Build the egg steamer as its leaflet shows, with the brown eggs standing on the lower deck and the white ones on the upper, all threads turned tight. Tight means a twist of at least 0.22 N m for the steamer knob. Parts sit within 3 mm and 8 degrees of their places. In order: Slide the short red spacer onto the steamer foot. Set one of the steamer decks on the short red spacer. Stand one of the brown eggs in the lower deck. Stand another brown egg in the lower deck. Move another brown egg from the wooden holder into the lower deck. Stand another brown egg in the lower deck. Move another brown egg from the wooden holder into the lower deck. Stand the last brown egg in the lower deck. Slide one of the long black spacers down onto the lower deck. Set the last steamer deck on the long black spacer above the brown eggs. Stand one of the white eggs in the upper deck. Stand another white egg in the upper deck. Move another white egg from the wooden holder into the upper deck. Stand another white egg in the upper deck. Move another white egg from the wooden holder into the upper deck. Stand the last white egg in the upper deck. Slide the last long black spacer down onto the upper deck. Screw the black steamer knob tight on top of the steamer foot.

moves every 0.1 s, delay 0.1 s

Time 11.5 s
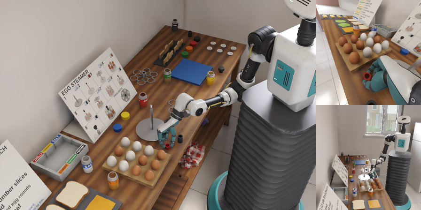C542 R506812527508588454401500483010t515529624i515563625m506544571r490540563l479539556e599779588

Rm500500497r500500497l500500498
R501492500
R501481500m500500497r500501497l500501498
R498467503500502500500
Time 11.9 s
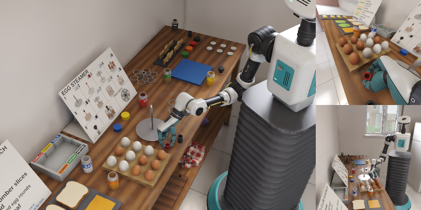C542 R507810527508588454401500483010t515529624i515563625m506544567r490540559l479540554e599779589

R495453509500505500500m500500497l500501498
R492443514500507500500m500500497r500501499
R489440518500508499500
R486441522500510499500
